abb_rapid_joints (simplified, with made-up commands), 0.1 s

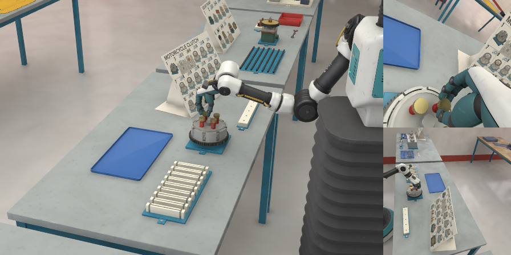R joints 22 7 87 -17 -81 41, 535 -347 126, 0 1 -100, 73 -69 -1, 16, tips 15 29 124, 25 58 125, 7 62 126, -9 40 58, -21 40 53. Torso joints 449. Base. Camera 481 1543 1054, 5 -88 -47, -100 -6 1
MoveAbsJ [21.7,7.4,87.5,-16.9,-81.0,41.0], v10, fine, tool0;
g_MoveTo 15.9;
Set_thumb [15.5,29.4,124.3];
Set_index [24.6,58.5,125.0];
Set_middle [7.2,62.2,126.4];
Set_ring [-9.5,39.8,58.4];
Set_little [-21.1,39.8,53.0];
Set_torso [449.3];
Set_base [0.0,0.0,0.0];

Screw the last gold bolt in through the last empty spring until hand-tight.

MoveAbsJ [29.6,2.1,73.3,-33.9,-92.0,70.9], v800, fine, tool0;
g_MoveTo 1.5;
Set_thumb [16.8,49.1,117.9];
Set_index [22.2,48.8,121.5];
Set_middle [5.8,46.4,119.5];
Set_ring [-9.5,40.4,57.2];
Set_little [-21.1,40.8,51.2];
Set_base [-0.2,0.0,0.0];
